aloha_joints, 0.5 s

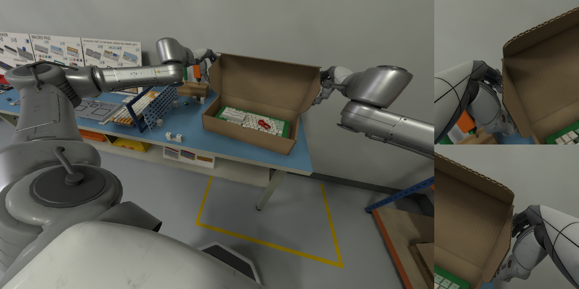R joints 76 53 -71 111 24 -58 91, 752 -65 212, 45 28 -85, 87 7 48, 70, tips 12 8 134, 25 94 135, 7 94 135, -11 95 131. L joints 57 84 -57 110 41 -30 71, 742 362 210, 46 -26 -85, -88 2 -48, 68, tips 12 -9 134, 25 -94 136, 6 -93 135, -12 -95 131. Torso joints 566. Base. Camera 126 37 483, 60 30 -74, 45 -89 0
[0.993, 1.460, -0.994, 1.913, 0.712, -0.526, 1.240, 0.66, 0.012, -0.009, 0.134, 0.025, -0.094, 0.136, 0.006, -0.093, 0.135, -0.012, -0.095, 0.131, 1.333, 0.929, -1.232, 1.942, 0.418, -1.019, 1.593, 0.67, 0.012, 0.008, 0.134, 0.025, 0.094, 0.135, 0.007, 0.094, 0.135, -0.011, 0.095, 0.131, 0.566, 0.000, 0.000, 0.000]

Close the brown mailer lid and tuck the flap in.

[1.296, 1.446, -1.185, 1.702, 1.847, -0.498, 0.412, 0.65, 0.012, -0.010, 0.134, 0.025, -0.093, 0.136, 0.007, -0.093, 0.135, -0.011, -0.094, 0.132, 1.388, 0.973, -1.223, 1.823, 0.923, -0.666, 1.356, 0.68, 0.012, 0.008, 0.134, 0.025, 0.094, 0.135, 0.007, 0.094, 0.135, -0.011, 0.094, 0.131, 0.564, 0.000, 0.000, 0.000]
